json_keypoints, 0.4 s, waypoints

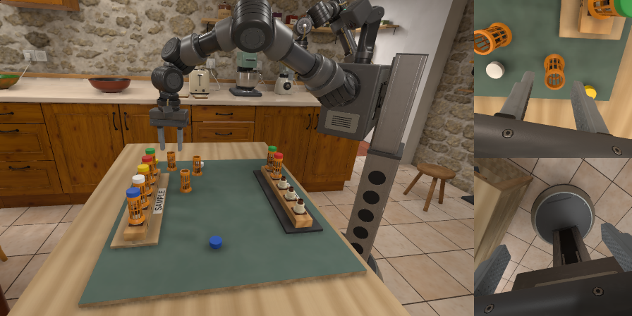R 317 14 1144, 0 0 -100, 0 -100 0, 110. L 446 662 941, 0 0 -100, 82 57 0, 45. Base. Camera -153 1160 1222, 52 -76 -38, -82 -58 5
{"right": {"points": [316.9, 14.5, 1263.8, 316.9, 79.5, 1143.8, 316.8, -50.5, 1143.8]}, "left": {"points": [445.8, 661.8, 1060.7, 472.4, 680.4, 940.8, 419.3, 643.5, 940.7]}, "base": [0.0, 0.0, 0.000]}

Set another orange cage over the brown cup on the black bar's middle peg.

{"right": {"points": [316.8, 14.5, 1263.8, 316.9, 79.5, 1143.8, 316.7, -50.5, 1143.8]}, "left": {"points": [448.8, 662.9, 1028.7, 475.4, 681.5, 908.7, 422.2, 644.5, 908.6]}, "base": [-0.1, 0.0, 0.000]}
